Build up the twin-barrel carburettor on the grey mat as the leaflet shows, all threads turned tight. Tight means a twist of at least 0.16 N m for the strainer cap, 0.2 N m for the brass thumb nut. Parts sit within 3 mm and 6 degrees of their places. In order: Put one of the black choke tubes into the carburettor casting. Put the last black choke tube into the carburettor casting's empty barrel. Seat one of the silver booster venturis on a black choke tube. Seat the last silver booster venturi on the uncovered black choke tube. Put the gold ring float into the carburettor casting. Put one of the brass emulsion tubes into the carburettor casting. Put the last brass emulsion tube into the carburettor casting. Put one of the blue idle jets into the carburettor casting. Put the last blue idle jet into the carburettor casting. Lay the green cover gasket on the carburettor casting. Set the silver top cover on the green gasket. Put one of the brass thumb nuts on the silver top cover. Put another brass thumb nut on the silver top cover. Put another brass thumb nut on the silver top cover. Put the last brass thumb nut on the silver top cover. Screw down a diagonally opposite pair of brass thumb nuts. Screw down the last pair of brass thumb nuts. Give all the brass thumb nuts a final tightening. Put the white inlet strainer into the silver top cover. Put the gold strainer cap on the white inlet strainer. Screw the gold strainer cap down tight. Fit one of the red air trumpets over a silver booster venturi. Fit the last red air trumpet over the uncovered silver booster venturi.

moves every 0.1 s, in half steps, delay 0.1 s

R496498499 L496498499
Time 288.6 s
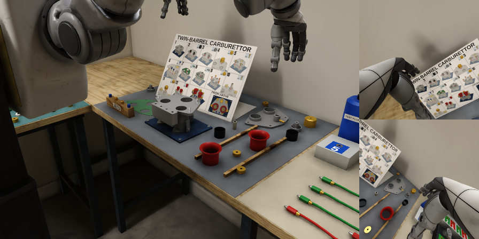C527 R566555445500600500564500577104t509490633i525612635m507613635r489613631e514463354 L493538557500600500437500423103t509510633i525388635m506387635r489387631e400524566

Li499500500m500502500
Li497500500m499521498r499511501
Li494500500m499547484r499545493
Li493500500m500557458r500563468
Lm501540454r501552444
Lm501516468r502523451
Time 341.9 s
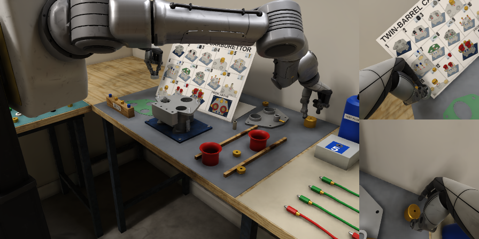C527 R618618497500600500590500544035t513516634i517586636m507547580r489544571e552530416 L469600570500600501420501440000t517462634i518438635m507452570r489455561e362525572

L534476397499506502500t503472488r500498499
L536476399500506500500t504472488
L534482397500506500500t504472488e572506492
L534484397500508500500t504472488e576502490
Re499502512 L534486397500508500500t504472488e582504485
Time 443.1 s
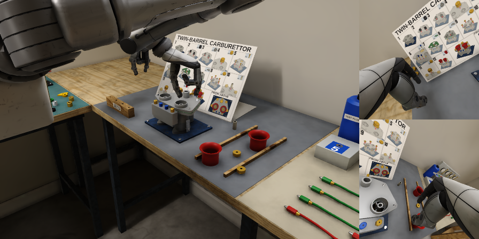C527 R504586469507599489599494508020t514525634i517576636m507547580r489543571e528505409 L456595557500600499442499419021t514476634i517423635m507453580r489457571e364497542

L522544590503470500500t500502500i500498500m500500501
L529544586503468500500r500500501
L535548580503468500500
L544550577503468500500
L551554570503468500500e599568488
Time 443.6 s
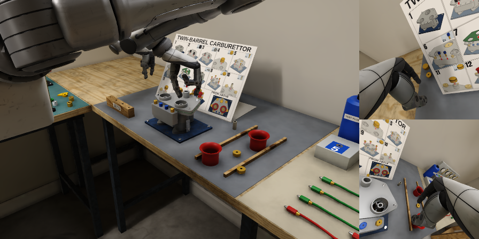C527 R504586469507599489599493508020t514525634i517576636m507547580r489543571e528505409 L462608583500600499468499405021t514476634i517423635m507453580r489457571e380507543

L552554563504470499500e605570480
L546548545504478499500
L535536525504484499500
L518518507
hold
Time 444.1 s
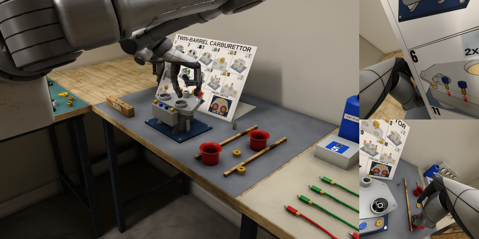C527 R504586469507599489599494508020t514525634i517576636m507547580r489543571e528505409 L473622598500600499492499400021t514476634i517423635m507453580r489456571e401523539

L500496497
hold
hold
L500496497500508500500
L499496499500518500500
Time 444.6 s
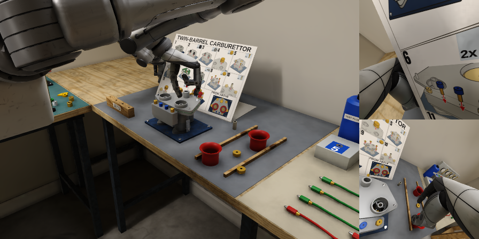C527 R504586469507599489599494508020t514525634i517576636m507547580r489543571e528505409 L474623599500600500492500400021t514476634i517423635m507453580r489456571e402524539

L496496498500526500500
L496496498500532500500
L497496500500534500500
L497496500500534500500e489498503
L499496499500534500500
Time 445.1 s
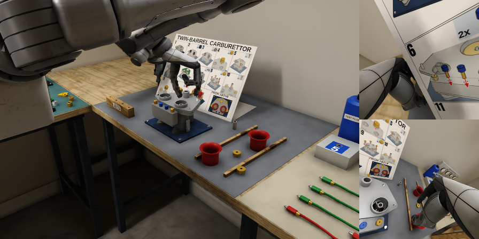C527 R504586469507599489599494508020t514525634i517576636m507547580r489543571e528505409 L473622599499600500468500405021t514476634i517423635m507453580r489456571e397524541

L500496497500534497500
L499498496500534497500
L499498493500534500500
L502498493500534500500
L503498492500532500500
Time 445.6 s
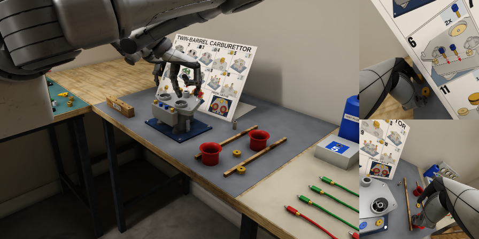C527 R504586469507599489599494508020t514525634i517576636m507547580r489543571e528505409 L474622599500600500439500420021t514476634i517423635m507453580r489456571e393523542

L502498493500526500500
L500498494500518500500e511504497
hold
hold
hold
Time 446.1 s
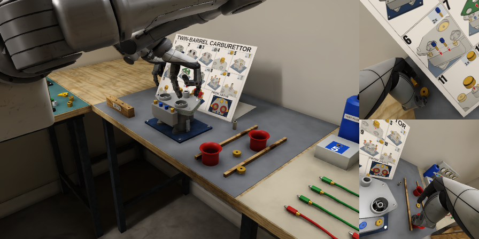C527 R504586469507599489599494508020t514525634i517576636m507547580r489543571e528505409 L474623599500600500424500435021t514476634i517423635m507453580r489456571e393522542

L497498494500500500500
hold
L499500496
L497510494
L497520494
L497522494
